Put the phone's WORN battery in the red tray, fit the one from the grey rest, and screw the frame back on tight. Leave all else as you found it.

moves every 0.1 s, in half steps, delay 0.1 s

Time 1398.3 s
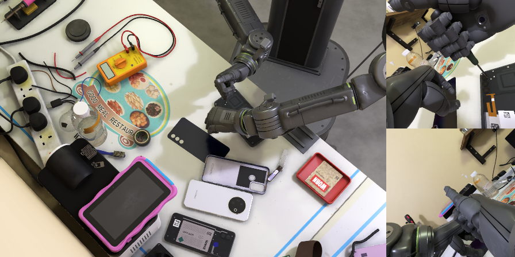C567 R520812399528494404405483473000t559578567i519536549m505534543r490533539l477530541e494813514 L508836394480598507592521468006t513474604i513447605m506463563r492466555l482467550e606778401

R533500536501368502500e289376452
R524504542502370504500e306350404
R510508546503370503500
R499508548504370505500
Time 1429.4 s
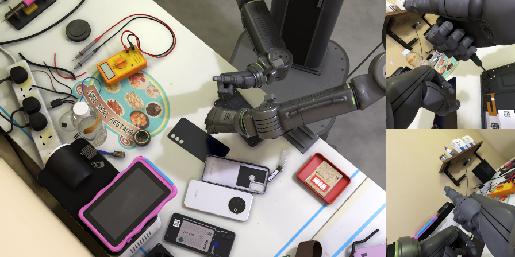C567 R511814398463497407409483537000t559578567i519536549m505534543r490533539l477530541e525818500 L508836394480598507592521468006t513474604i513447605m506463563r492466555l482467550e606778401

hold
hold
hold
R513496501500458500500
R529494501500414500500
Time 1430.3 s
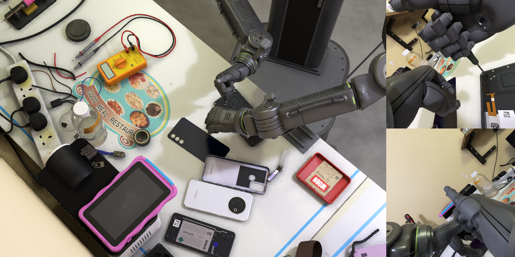C567 R519812399528495404405483473000t559577567i519536549m505534543r490533539l477530541e494813514 L508836394480598507592521468006t513474604i513447605m506463563r492466555l482467550e606778401

R535500537501368502500
R526504541503368503500
R510508544504370505500
R496508547504370505500
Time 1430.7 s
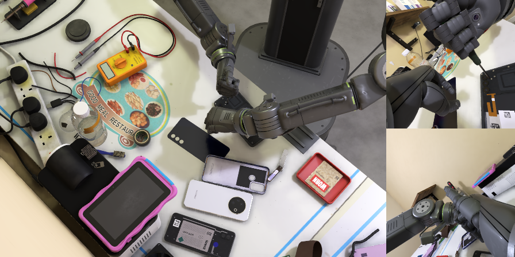C567 R528811406587493451450481415000t559578567i519536549m505534543r490533539l477530541e462792502 L508836394480598507592521468006t513474604i513447605m506463563r492466555l482467550e606778401

R487508551504368505500
R484510550505372507500
R485510537506408508500
R491508521503448507500
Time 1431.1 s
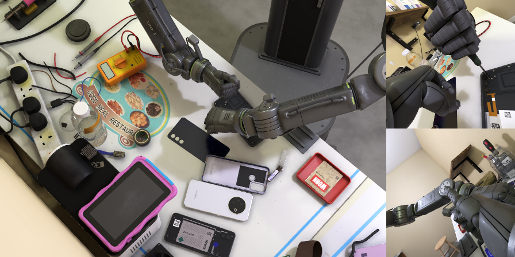C567 R527813416598494521520481404000t559578567i519536549m505534543r490533539l477530541e455777480 L508836394480598507592521468006t513474604i513447605m506463563r492466555l482467550e606778401

hold
R502502504
R503504501
hold
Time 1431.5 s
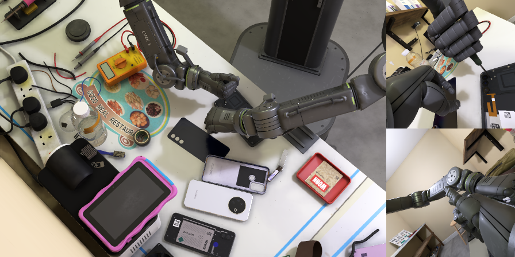C567 R526814418594496535534483407000t559578567i519536549m505534543r490533539l477530541e456776477 L508836394480598507592521468006t513474604i513447605m506463563r492466555l482467550e606778401

R503504501
hold
hold
R501496502
R501492502
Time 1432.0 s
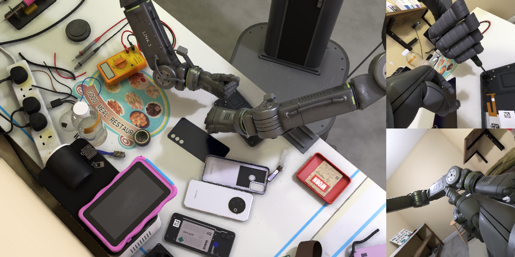C567 R526814418594496535534483408000t559578567i519536549m505534543r490533539l477530541e456776477 L508836394480598507592521468006t513474604i513447605m506463563r492466555l482467550e606778401

hold
R503492501
hold
hold
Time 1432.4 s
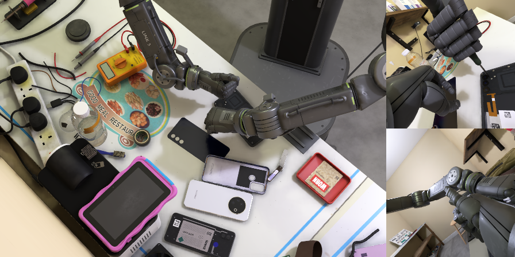C567 R526813418594496535534483407000t559578567i519536549m505534543r490533539l477530541e455775478 L508836394480598507592521468006t513474604i513447605m506463563r492466555l482467550e606778401

R503500503
R503502503
R503504501
R503504501
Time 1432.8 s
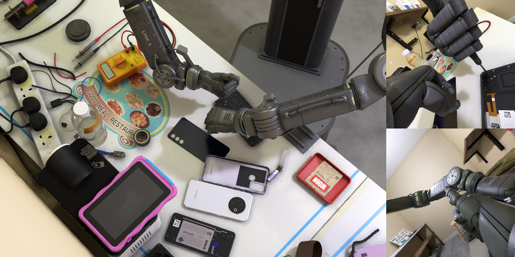C567 R526813418594496535534483408000t559578567i519536549m505534543r490533539l477530541e456776477 L508836394480598507592521468006t513474604i513447605m506463563r492466555l482467550e606778401

R503504501
hold
R501502502
hold
